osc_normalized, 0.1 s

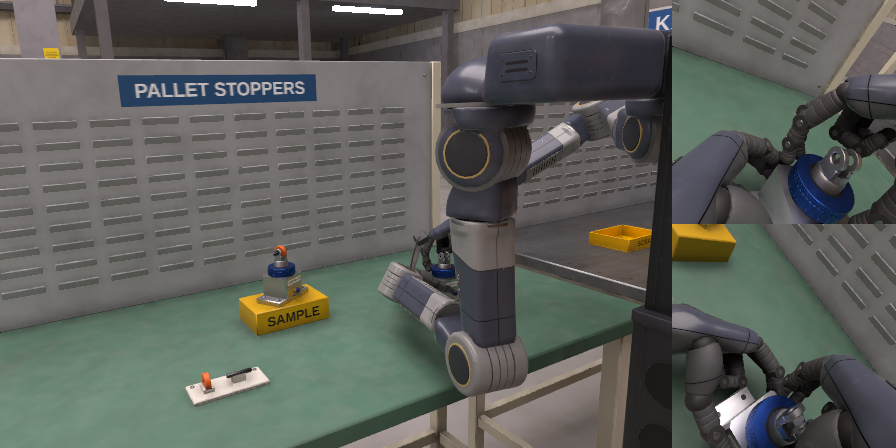R 471 -59 75, -1 -1 -100, 91 42 -2, 64, tips 15 7 125, 24 86 126, 6 86 126, -10 40 66, -21 38 59. L 472 -38 37, 0 -91 -42, -100 0 0, 58, tips 15 -11 124, 24 -84 125, 6 -84 126, -10 -43 56, -22 -42 51. Base. Camera -445 729 455, 86 -47 -22, -49 -87 -4

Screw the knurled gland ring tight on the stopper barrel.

[-0.006, 0.004, 0.000, 0.001, 0.000, 0.223, -0.34, 0.000, 0.000, 0.000, 0.000, 0.000, 0.000, 0.000, 0.000, 0.000, 0.000, 0.000, 0.000, 0.000, 0.000, 0.000, 0.000, 0.000, 0.000, 0.000, 0.000, 0.000, 0.10, 0.000, 0.000, 0.000, 0.000, 0.000, 0.000, 0.000, 0.000, 0.000, 0.000, 0.000, 0.000, 0.000, 0.000, 0.000, 0.000, 0.000, 0.000]
